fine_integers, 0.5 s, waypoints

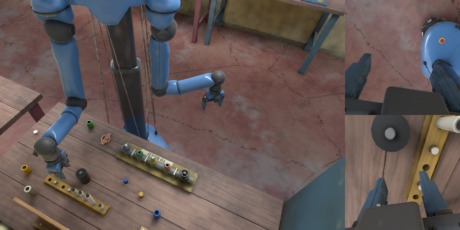R 490 -265 96, 0 1 -100, 99 -12 0, 51. L 105 500 80, 0 0 -100, 26 -97 0, 94. Base. Camera 986 176 1135, -61 7 -79, 7 100 3
49007,-26530,9600,-23504,-20797,-87,5132,10524,50010,7988,-31124,-4132,-50,9400,0,0,0

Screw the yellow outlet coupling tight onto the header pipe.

44661,-45580,7872,-19333,-24781,12,5132,10520,50013,7987,-31119,-4131,-46,9400,-3,-2,-2
